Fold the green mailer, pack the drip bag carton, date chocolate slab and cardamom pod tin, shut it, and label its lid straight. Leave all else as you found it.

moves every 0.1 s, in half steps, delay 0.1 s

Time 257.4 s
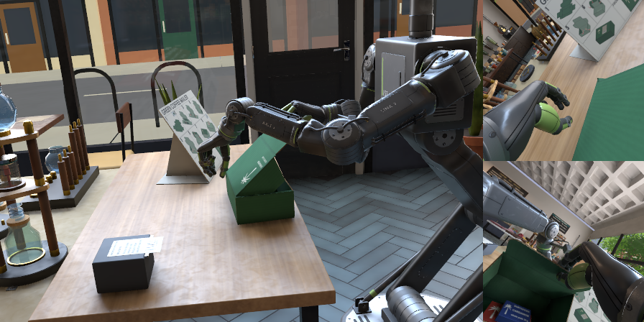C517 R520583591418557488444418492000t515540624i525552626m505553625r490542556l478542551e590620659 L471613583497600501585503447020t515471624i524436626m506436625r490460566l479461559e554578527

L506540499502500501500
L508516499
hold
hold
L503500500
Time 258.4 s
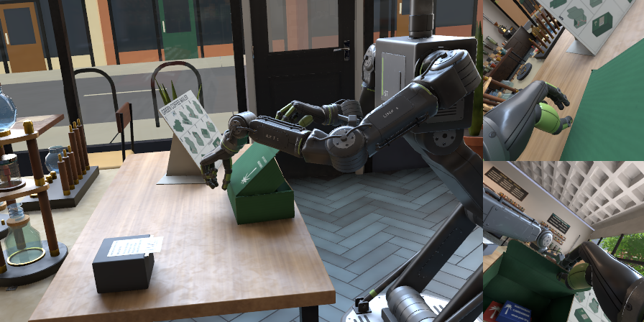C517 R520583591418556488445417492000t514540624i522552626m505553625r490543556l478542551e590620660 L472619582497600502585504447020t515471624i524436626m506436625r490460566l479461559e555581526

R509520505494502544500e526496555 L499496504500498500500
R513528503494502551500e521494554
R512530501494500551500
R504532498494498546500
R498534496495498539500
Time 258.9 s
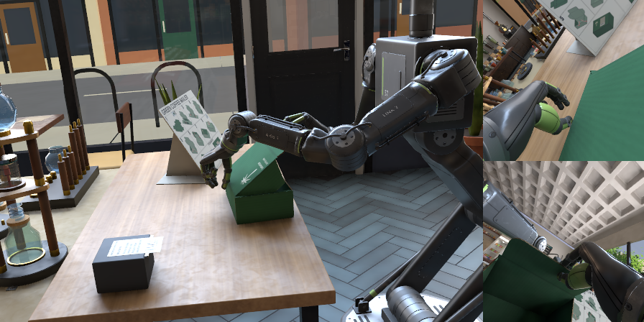C517 R522588592402516487484401498000t514541624i521553626m505554625r490543556l478542551e593619671 L472619583497600502585503447019t514470624i524436626m506436625r490460566l479461559e555581527

R494534495496500535500
R490534497497500533500
R482534497497500530500t503517493m500490495 Lt504504501
R478530496498500526500 Lt505507502
R482520497499500514500 Lt507510503
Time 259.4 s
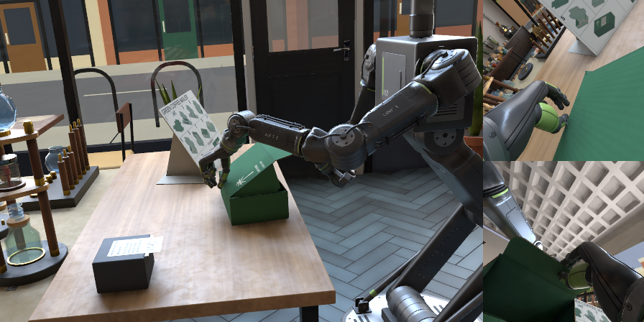C517 R521595591402486486513401502000t514543623i522555626m505555626r490543556l478542551e587617670 L471618582496600502585504447011t509463622i524436626m506436625r490460566l479461559e555580527

Rt503518493i499487495m500490495 Lt509513503
R488504499500500500500 Lt510514503
Lt512515503
Lt513517503
Lt513517503
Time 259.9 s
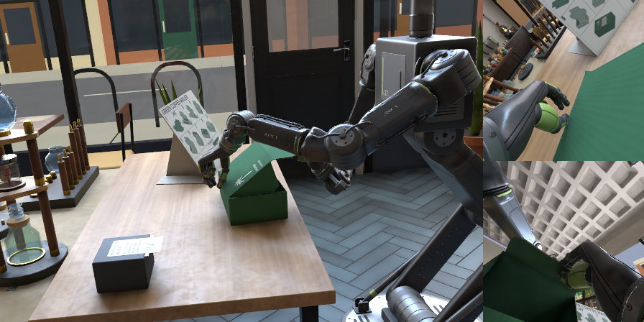C517 R520596591402484486516401503000t514543623i523555627m505556626r490543556l478542551e586617669 L471618582496600502585504447013t511464622i524436626m506436625r490460566l479461559e555580527

Lt514518503
R495504494t502511496i499490497m500493497 Lt514519503
R498510480502500494500t500503499i500498499m500498499 L514504505t514520503
R496516472503500487500t500499500i500502500m500502500 Lt513519503
R492522478503500482500t500497499i500504499m500504500 L513506503t511516502
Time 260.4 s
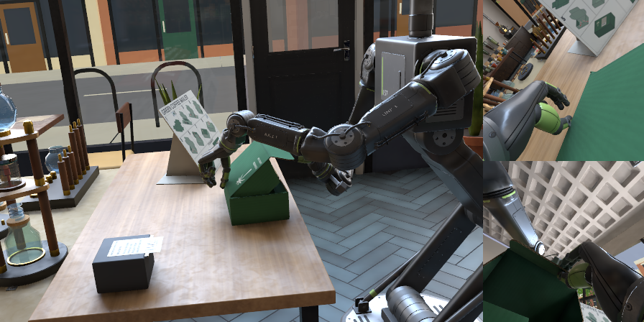C517 R520598588402488486512401502001t514541624i523557627m505557625r490543556l478542551e587618666 L471618583497600502585504447023t518474625i524436626m506436625r490460566l479461559e555580527

R489524491503500477500t500494499i500507499m500507500r500500501l500500501 Lt508512501
R490526497505498471500t500488500i500511499m500510500r500499502l501498503 Lt506509501
R496528499506498466500t501487500i500509498m501508499r500498506l501497504 Lt505508501
R500528500505500461500r500499504l500499503 Lt504507500
R501526498505500458500t501497500i500499499l500499502 Lt503506500
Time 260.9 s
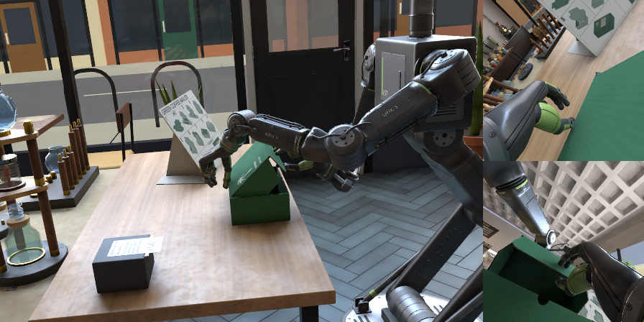C517 R519606587402514487486401498030t515527624i523569625m506575626r490541561l479540555e593620667 L471618583497600502585504447025t519476626i524436626m506436625r490460566l479461559e555580527

R503524500506498459500t500501501i500497501m501495499r500498503l500500502 Lt502505500
R503518500505498464500i500496501m501493499r500498504 L509506502t501505500
Rt500502500m501493499 Lt501505501
R500502500t500501500m500494500r500500502l500500502 Lt501504501
Rr500501501 Lt501504501
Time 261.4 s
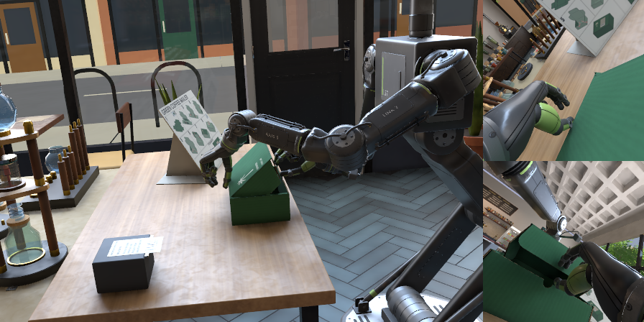C517 R519610587408537487463407495024t515528624i523566626m507567624r490539565l478540557e599621667 L472618583497600502585504447023t518474625i524436626m506436625r490460566l479461559e555581527

Rr500501501 Lt500503500
R500498500501502498500l501500501 L502498501500502500500t500503500
R500498497501510498500i501499500l501500501 L494478505500510500500t500502500
R498498496500516500500m499500501 L494458508500514500500
L519450508500510500500t499498500
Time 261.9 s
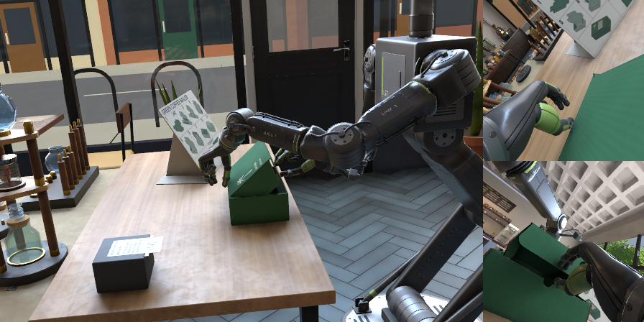C517 R519610587408538493463407497023t515528625i524566626m507566625r490540566l479539559e600622663 L471614584497600502582503442024t517475625i524436626m506436625r490460566l479461559e553578528

R498500499 L548454504t499497500e507498465
L562452502t499496499e513502457
R498498499i499499499 L563454503e513502464
Rm501499500 L559464505
L552482505
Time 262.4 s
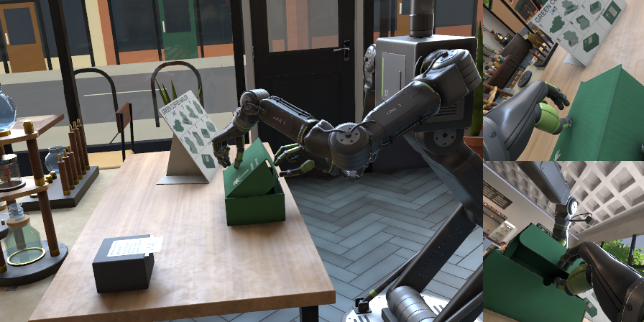C517 R519610586407537494463407498022t515528625i524565625m506565625r490540566l479540559e599622662 L485602585497600502581504441017t514469624i524436626m506436625r490460566l479461559e556578519

R500500500m501500500 L542502505
R500500500i500501501 L532516502t502505502
R500502500499500494500m500502501 L523520503
R499506502501500493500m500503501 L516518502t503508503
R499508502i501503501 L512516501t504510503
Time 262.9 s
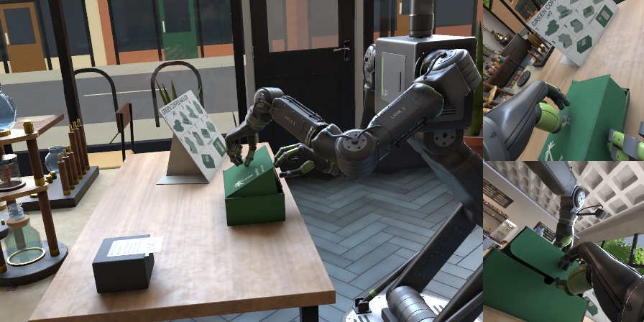C517 R519611586409540494460408498020t515528625i523562625m507564625r490540566l479540559e600622662 L492604585497600502581504441013t512464623i524436626m506436625r490460566l479461559e559581516

R502510501i501504501 L509518502t505512503
R504514501i501505501 L509522502t505514503
R507518501 L510528503t506515503
R509520502 L509534502t507517503
R510518503m500499500 L509538502t509519504
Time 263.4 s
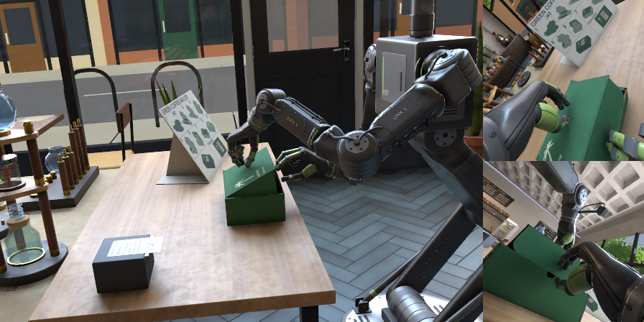C517 R521615586409540494460408497024t515528625i524568626m507566626r490540566l479540559e601622662 L492604585496600502581505441012t511463622i524436626m506436625r490460566l479461559e560582516

Ri500499500 L509538502t510520504
R499504502i500498500 Lt511522505
Lt512523505
Ri500498500 Lt512525505
Ri500497500 L509534502t513526504
Ri500497499 L509528502t514527504
R494504501 L507522501t515529504
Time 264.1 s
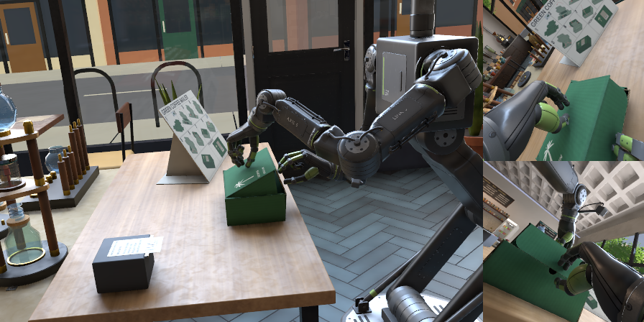C517 R522616586409540494460408497023t515528625i524567626m507565625r490540566l479540559e602622663 L492604585495600502581505441013t512464622i524436626m506436625r490460566l479461559e559582516

R492506501i499497499 L509516502501500496500t515530504
R489504501 L510514503t514530503
R487502500 L506510502t510522500
R487498500 Lt506509499
R488496499i501503501m500503501 Lt503501500
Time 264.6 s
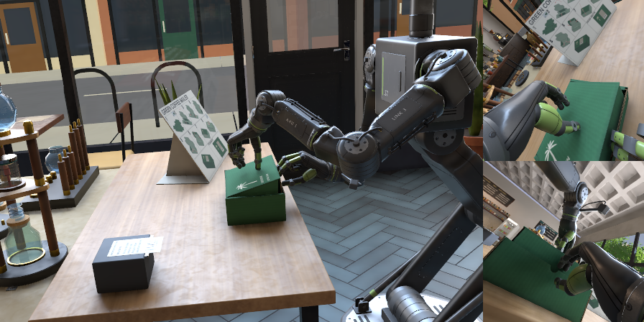C517 R519618586409541494459409497019t515528625i523561624m507563625r490540566l479540559e601622662 L493605586497600502581503441040t526491626i524436626m506436625r490460566l479461559e560582516

R491496498i501504501 Lt500495500
Ri501505501m499504501 Lt497491500
Ri501505501 Lt495489500
Ri500505501m500501500 Lt494487499
Ri500504501 Lt494488499
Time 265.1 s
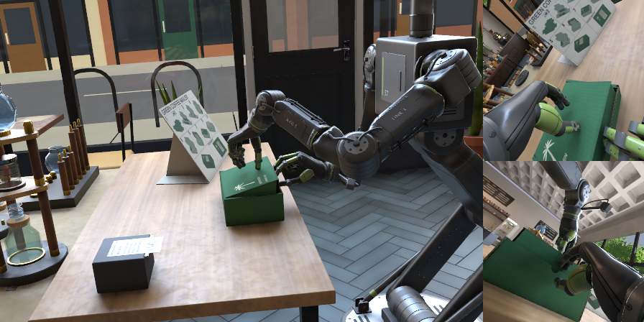C517 R518618586409541494459409497023t515528625i524564625m506567626r490540566l479540559e600622662 L493606586498600502581503441032t524483626i524436626m506436625r490460566l479461559e560582516

Rm501499500 Lt494489498
R502498501m500499500 Lt494494499
hold
R503498502
hold
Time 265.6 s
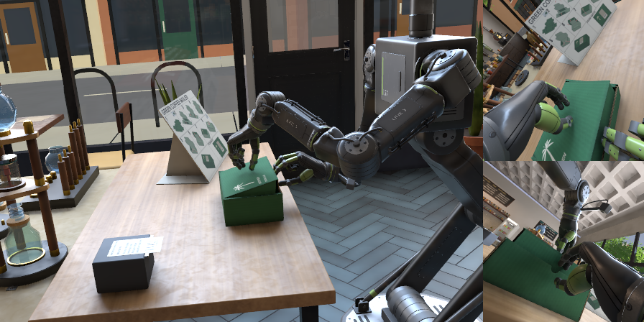C517 R518618586409541494460409497024t515528625i524568626m506566625r490540566l479540559e600622662 L493606586497600502581503441020t515471624i524436626m506436625r490460566l479461559e560583516

Ri500499500
Ri500498500
hold
R508496499 L497510498500498500500
R519494502 L491526495500494500500
R528492504 L492530497500494500500
R534490509 L501526498
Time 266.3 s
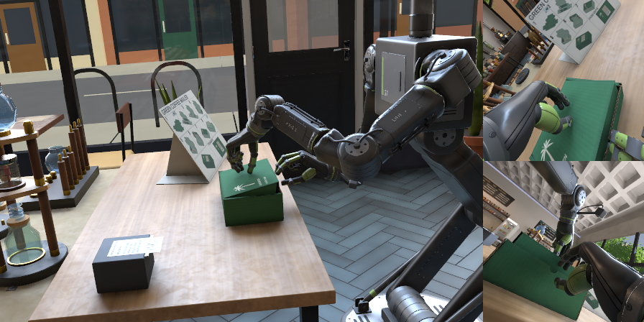C517 R521617587409541494460409497023t515528625i524566626m506566625r490540566l479540559e602622663 L491610585498600502582503444019t515471624i524436626m506436625r490460566l479461559e561584516

R536486523 L506520499
R533480543 L507518501
R524468567 L506518502
R514458584e510478579 L504518501
R507466563e502482560 L504516501t500502500
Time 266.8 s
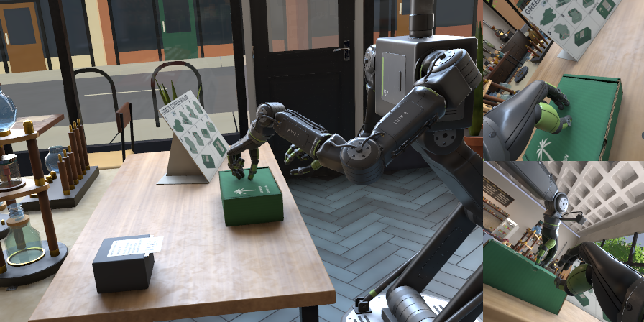C517 R528610600409541494459409497023t515528625i524566626m506566625r490540566l479540559e607619677 L492614585497600502583504444018t514469624i524436626m506436625r490460566l479461559e562586516

R502484527e500492523 L503516500t501502500
R499496504500502500500e500500503
Lt502503501
Lt502503501
hold
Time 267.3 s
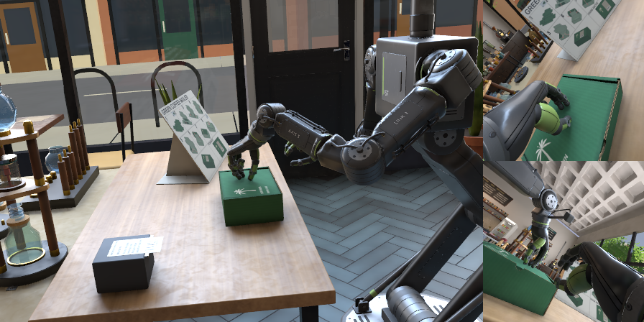C517 R529608604409541494459409498023t515528625i524566626m506566625r490540566l479540559e607618680 L492614585497600502583504444019t514470624i524436625m506436625r490460566l479461559e562586516

Lt502503502
Lt503503502
Li499499500
Lt503504501
hold
R498500499
Li501501500
Lt503505501
R499500502
hold
L506510499
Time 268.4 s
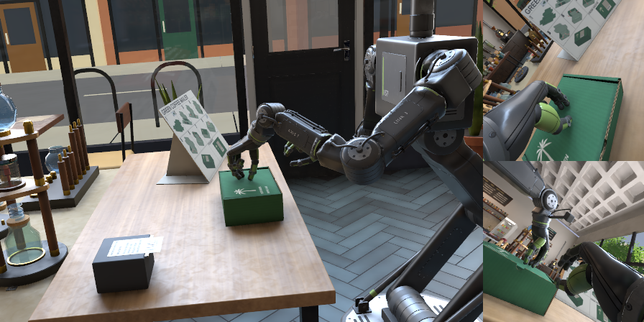C517 R528608604409541494459409498023t515528625i524566626m506566625r490540566l479540559e607618680 L492614585497600502583504444019t515470624i524436625m506436625r490460566l479461559e562586516

L506490495
L505464486
L501432466t500501501
L504418445t498498500
L522424426t498497499
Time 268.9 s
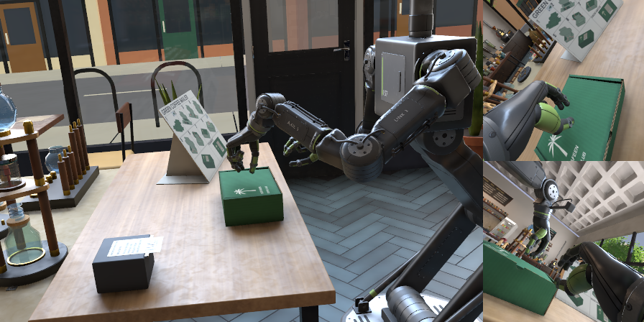C517 R528609604409541494459409498023t515528625i524566626m506566625r490540566l479540559e607618680 L492602578497600502583504444022t517474625i524436625m506436625r490460566l479461559e561581511

L532442426t498497499
L521470456
hold
hold
L502498504
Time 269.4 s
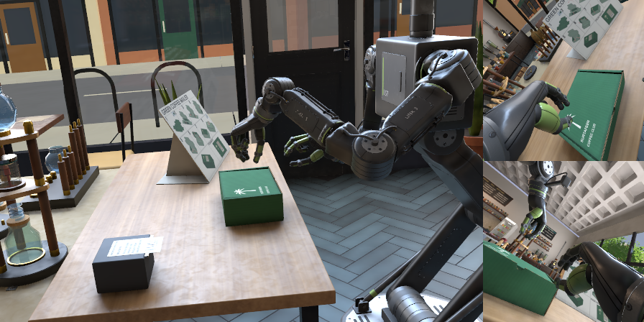C517 R528609604409541494459409498023t515528625i524566626m506566625r490540566l479540559e607618680 L496595568497600502583504444020t515471624i524436625m506436625r490460566l479461559e564579503

R503496500 L502496501e499490494
R503484500e500486500 L503484500e499480494
R503468500e500470500 L503468500e501468498
R502456501e500458500 L502454501e499460502
R502452501e500456500 L502452501e499456502
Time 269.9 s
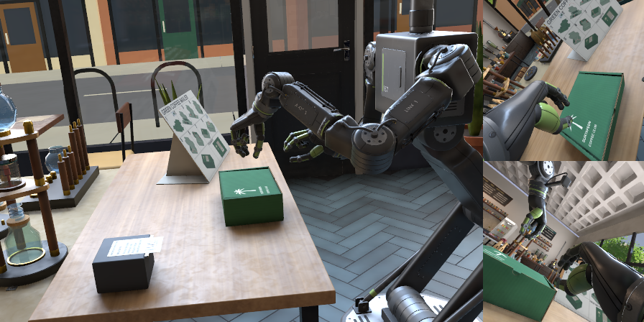C517 R528603604409541494459409498023t515528625i524566626m506566625r490540566l479540559e607613680 L496589568497600502583504444020t515471624i524436625m506436625r490460566l479461559e564572503

R502458501e500458500 L502458501e500458500
R503472500e500466500 L503472500e503470500
R503488500 L503488500
hold
hold
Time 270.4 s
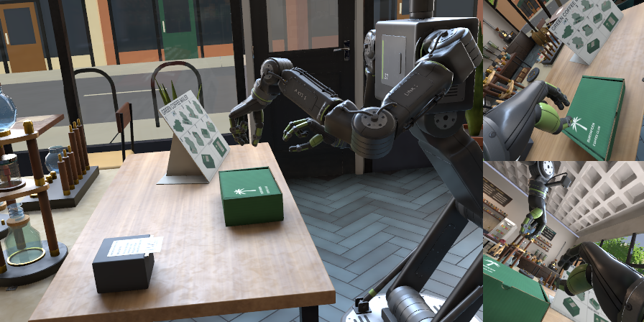C517 R528597604409541494459409498023t515528625i524566626m506566625r490540566l479540559e607606680 L496583568497600502583503444020t515471624i524436625m506436625r490460566l479461559e564566503

hold
hold
B500501500
B502506499
B504515499
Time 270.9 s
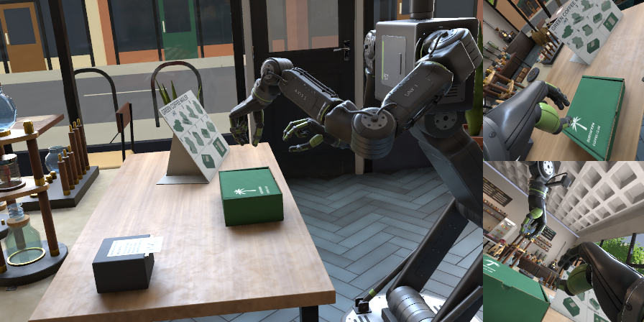C517 R528597603409541494459409498023t515528625i524566626m506566625r490540566l479540559e607606679 L496583568497600502583503444020t515471624i524436625m506436625r490460566l479461559e564566502

B506525498
B509533497
B512541496
B514548496
B515554495
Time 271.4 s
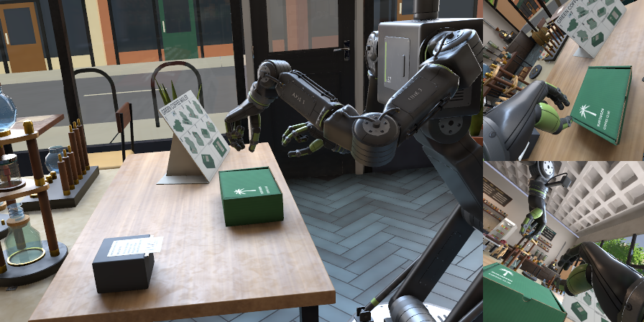C517 R525597585409541495459409498023t515528625i524566626m506566625r490540566l479540559e605606659 L493583549497600502582503443020t515471624i524436625m506436625r490460566l479461559e560566483

B516558494
B517561494
B517562494
B517563494
B517562495
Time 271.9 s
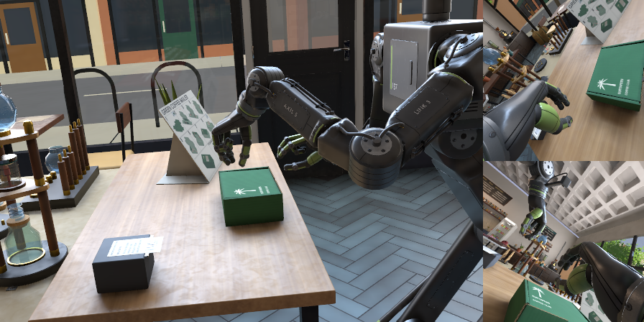C517 R519597553409541497459409499023t515528625i524566626m506566625r490540566l479540559e601606626 L486583518497600502581503441020t515471624i524436625m506436625r490460566l479461559e552566451

B517559495
B515555495
B514550495
B512543496
B510535497
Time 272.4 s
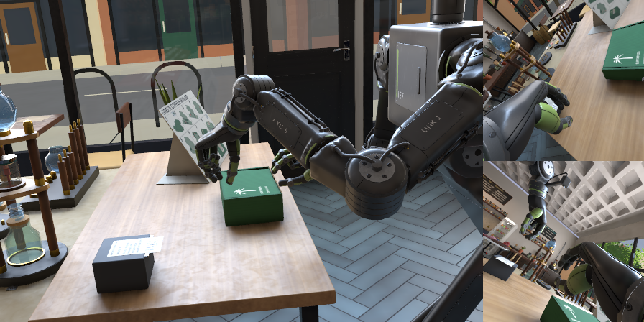C517 R514597525409541499459409500023t515528625i524566626m506566625r490540566l479540559e597606598 L480583491497600503580504439020t515471624i524436625m506436625r490460566l479461559e545566423

B507527498
B505518498
B502509499
hold
hold
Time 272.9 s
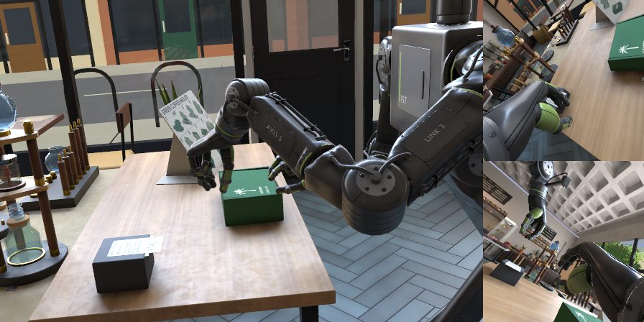C517 R512597517409541500459409500023t515528625i524566626m506566625r490540566l479540559e596606589 L478583483497600502579504439020t515471624i524436625m506436625r490460566l479461559e542566415

hold
hold
hold
hold
hold
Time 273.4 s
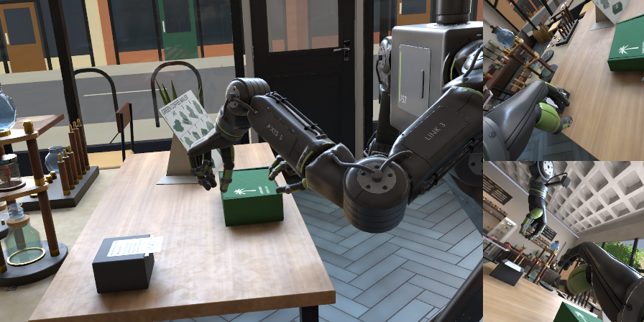C517 R512597517409541500459409500023t515528625i524566626m506566625r490540566l479540559e596606589 L478583484497600502579503439020t515471624i524436625m506436625r490460566l479461559e542566415

hold
Li500499500
Lt500506501i499491502m499505497
Lt500520502i498477502m499517482
Lt500533500i497467500m499520466
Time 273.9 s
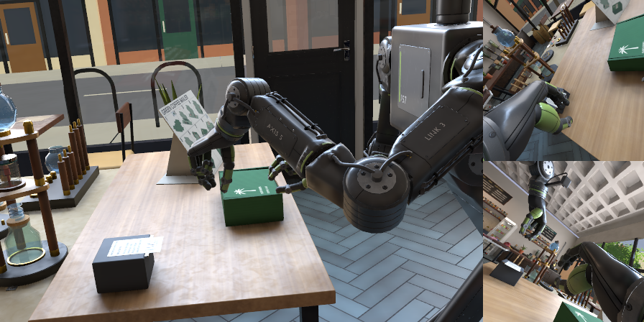C517 R512597517409541500459409500023t515528625i524566626m506566625r490540566l479540559e596606589 L479583484497600502579503439027t515477626i523427627m506442620r490460566l479461559e542566414

Lt500535498i494468497m499515456
Lt500524497i494479496m501505468
Lt500512497i494491497m501500486
Lt500504499m501499495
hold
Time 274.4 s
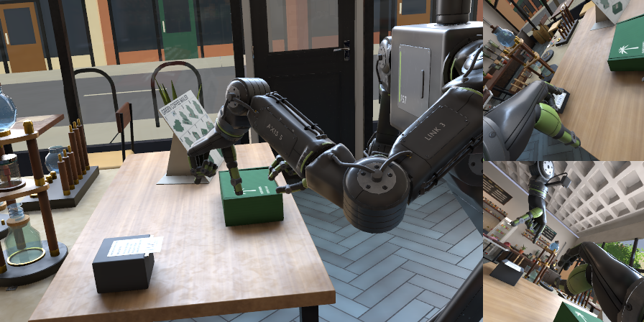C517 R512597518409541500459409500023t515528625i524566626m506566625r490540566l479540559e596606589 L479583484497600502579503439069t515511623i516397625m506457577r490460566l479461559e542566414

hold
hold
L474508500484494523500t500492501i500508500
L446520501467488546500t500489501i500512500
L436524504461488553500t500488501i500511500
L434524504460488555500t500488500i500511500
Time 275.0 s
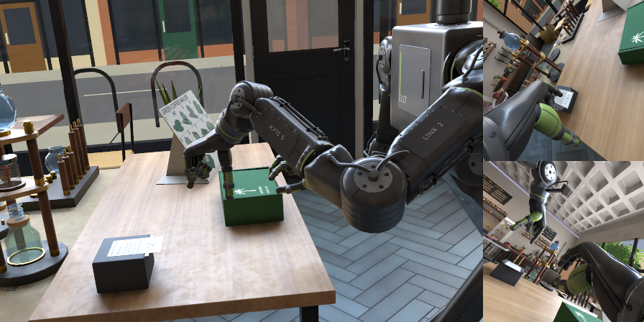C517 R512597517409541500459409500023t515528625i524566626m506566625r490540566l479540559e596606589 L470586483477596486581511442056t515504624i515408625m506456575r490460566l479461559e541567418

L434526504462486556500t500487500i500513500
L433526501462486556500t500487500i500513500
L433528501462488556500t500488500i500512500
L439530503466488554500t500489500i500512500
L471538511500490546500t500490500i500505500e517540531
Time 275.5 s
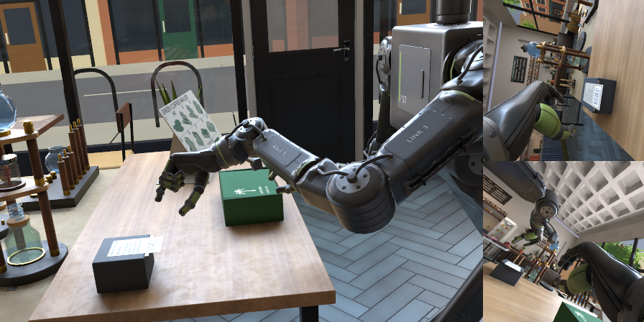C517 R512597518409541500459409500023t515528625i524566626m506566625r490540566l479540559e596606589 L450592482440564452578531445030t515486624i515425625m506456575r490460566l479461559e540574430

L505548516539496535500t500491500i500505500e537554508
L522554517556500528500t500499499i500505499e550562501
L525554517559500528500t501485497i502520495m500500497r500500498l500499499e553560510
L524556518559500528500t500496499i500505499m500500499r499500500l500499500e549556518
L521558519559500528500t501481496i502515496m500500498r500500498l500499499e545548527
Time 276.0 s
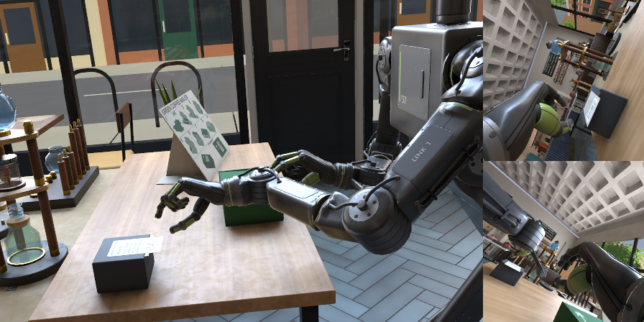C517 R512596517409541500459409500023t515528625i524566626m506566625r490540566l479540559e596606589 L451606487424558471565569468009t515472623i516441623m506456573r490460565l479461559e552589433

L520558520560500527500t500504502i499490503m500500502r500500501l500500501e536540535
L519550518556500526500e525528540
L514530511535500517500
L506508505
L502498501503500502500
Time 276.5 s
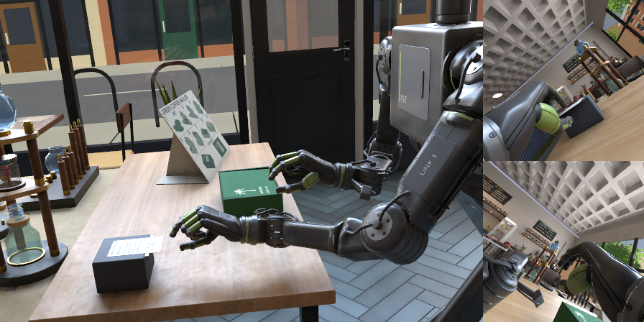C517 R512597518409541500459409500023t515528625i524566626m506566625r490540566l479540559e596606589 L455618492413549494549587502013t515473625i515434626m506456575r490460566l478461560e558595440

hold
L501496498500500500500
L498496499
L480496497
L462496496
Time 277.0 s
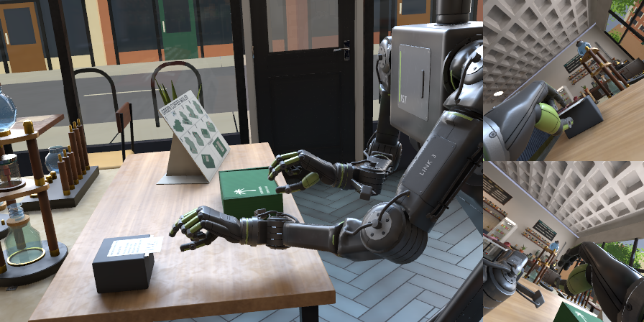C517 R512597518409541500459409500023t515528625i524566626m506566625r490540566l479540559e596606589 L454618492413549495548587503014t515474625i515433626m506456575r490460566l478461560e557595441

L458496495
L464498495
L472496496
L481496498
hold
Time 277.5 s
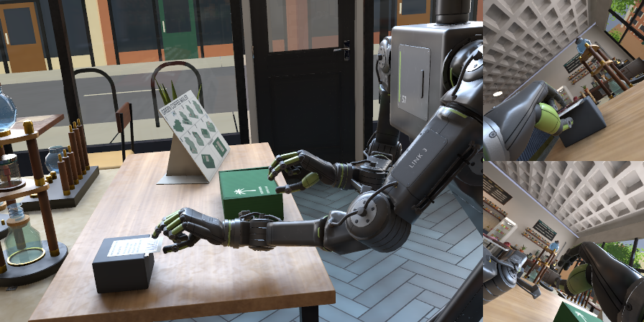C517 R512597518409541500459409500023t515528625i524566626m506566625r490540566l479540559e596606589 L444618491413548495548587503014t515474625i515433626m506456575r490460566l478461560e551591446

hold
hold
L501498498t500493500i500506500
hold
Lt500493500i500506500
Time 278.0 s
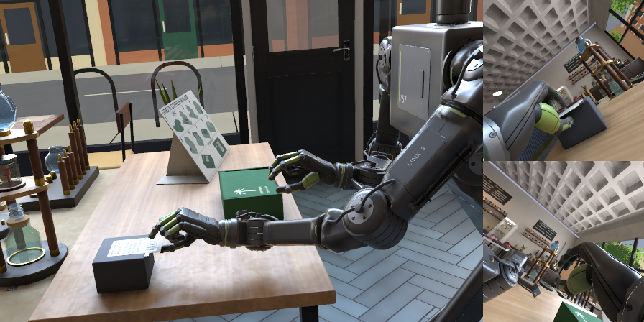C517 R512597518409541500459409500023t515528625i524566626m506566625r490540566l479540559e596606589 L443618491413549495548587503008t515469625i515437626m506456575r490460566l478461560e551591446

Lt500494500i501506500
Lt500495500i501506500
Lt500495500i501506500
Lt500494500i501506500
Lt499494500i500506500
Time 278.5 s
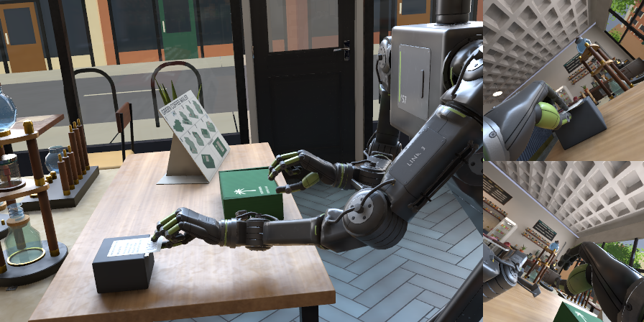C517 R512597518409541500459409500023t515528625i524566626m506566625r490540566l479540559e596606589 L443618491413549495548587503000t515462625i517445626m506456575r490460566l478461560e551591446

Lt500498499i500503499
Lt501494497i501507497m500500498r500500499l501500499
Lt501491496i502511496m500500497r500500497l501500497
Lt501489496i502512495
Li502512495m500500497r500500497
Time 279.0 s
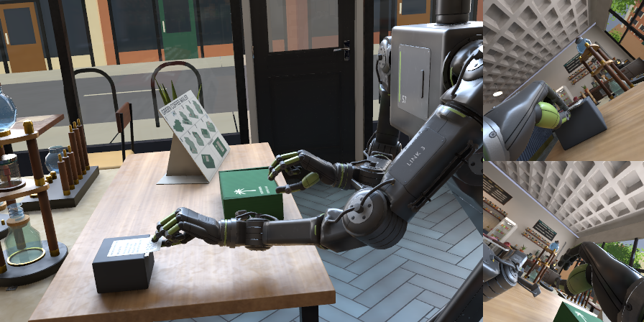C517 R512597518409541500459409500023t515528625i524566626m506566625r490540566l479540559e596606589 L443617491413548495548588503000t515459624i516446626m506456572r490460564l479461557e551591446

L501494498m500500497r500500497l501500498
L498488499m500500497l501500498
L496480499m500500497r500500497l500500498
L491476498m500500497r500500497l500500498
L488472499
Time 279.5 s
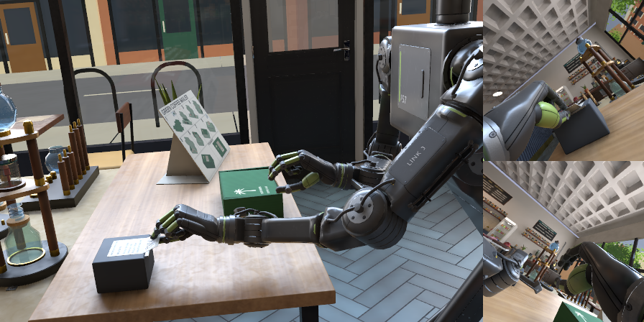C517 R512597518409541500459409500023t515528625i524566626m506566625r490540566l479540559e596606589 L442614491413549495549587503000t516458624i516447625m506456568r490460560l479461554e550590446

L486468499t500492497m500500497r500499497l500499498
L483462499
L477456497
L472448496m500499498r500499499l500499499
L471444498
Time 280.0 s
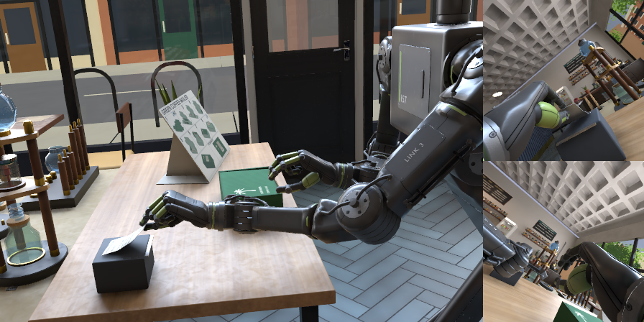C517 R512597518409541500459409500023t515528625i524566626m506566625r490540566l479540559e596606589 L436604490413549495549587503000t515458623i517447625m507456565r490459557l478459552e547587445

L474436498
L480428500m500500499r499499499l500499499e479476491
L488424499e481478488
L496428499e487482487
L501444498
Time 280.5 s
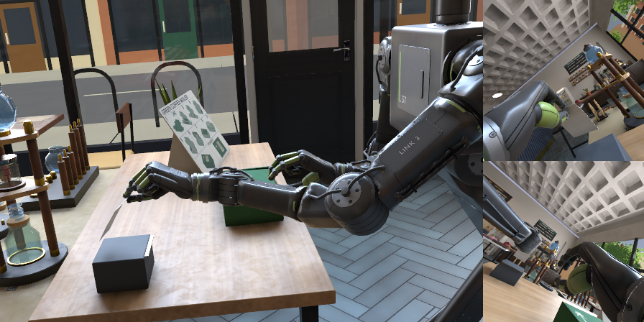C517 R512596518409541499459409500023t515528625i524566626m506566625r490540566l479540559e596606589 L431586490413549495549587503000t515458623i517447625m507455563r490458556l478458551e542581443

L501472498
L501492498
hold
hold
B500498500
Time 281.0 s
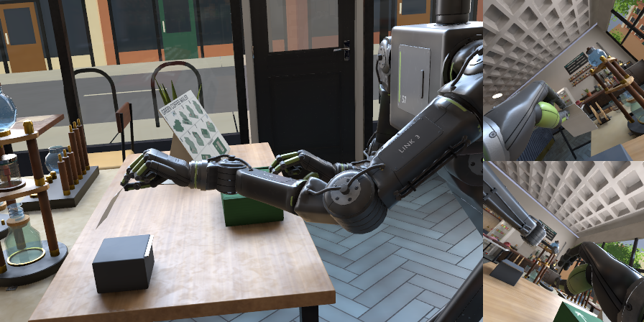C517 R512597518409541500459409500023t515528625i524566626m506566625r490540566l479540559e596606589 L430583490413549495549587503000t515458623i517447625m507455563r490458556l478458551e542580442

B498491500
B496482501
B494472502
B493464502
B491456502
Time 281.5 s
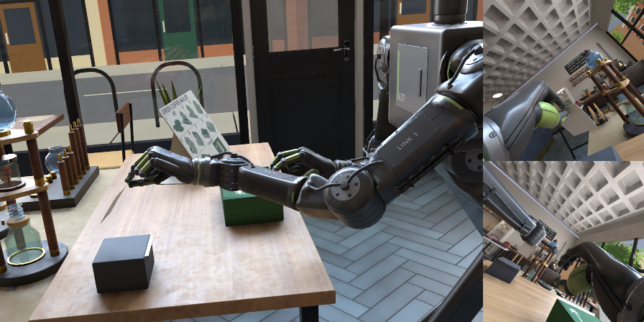C517 R514596528409541499459409500023t515528625i524566626m506566625r490540566l479540559e597606601 L432583500413549495548587503000t515458623i517447625m507455563r490458556l478458551e544580454

B490450502
B489444503
B488441503
B487439503
B487438503
